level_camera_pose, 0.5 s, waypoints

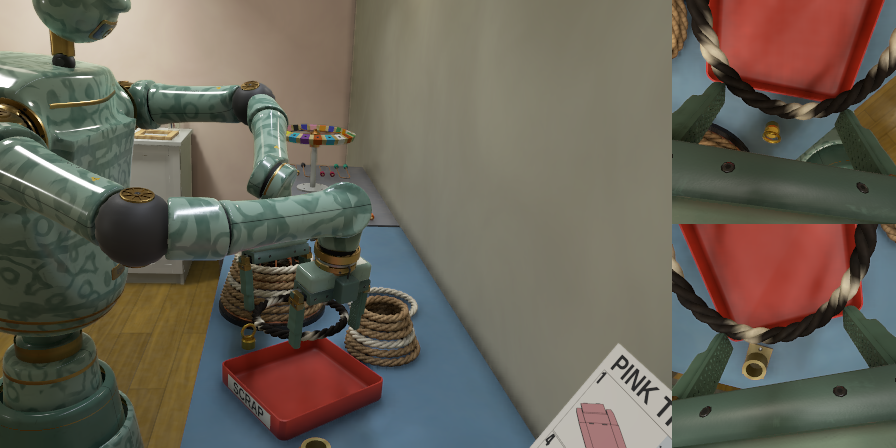R 9 447 830, -7 99 12, 81 -1 58, 105. L -78 450 950, 8 99 -12, -80 -1 -59, 105. Base. Camera 598, 2 31 95, 100 -6 0
R502612457493599512581499558105 L480613487508599488420499441105 B500500500

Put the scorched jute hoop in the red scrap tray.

R502630460491599513578499562101 L480630485511598486422500438101
